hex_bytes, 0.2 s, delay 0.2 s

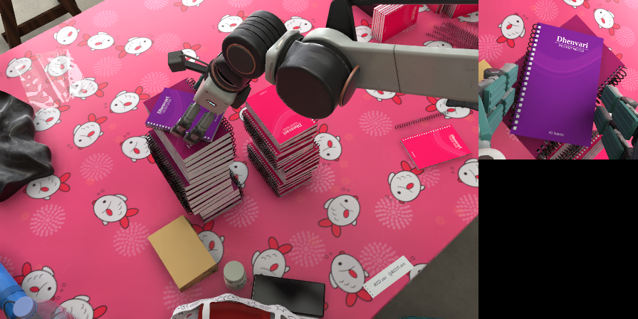R -120 648 522, -47 85 24, 36 -6 93, 97. Camera 929, -5 84 54, 100 6 0

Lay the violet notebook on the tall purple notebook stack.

7FB8057FF7F97FC7FB11D
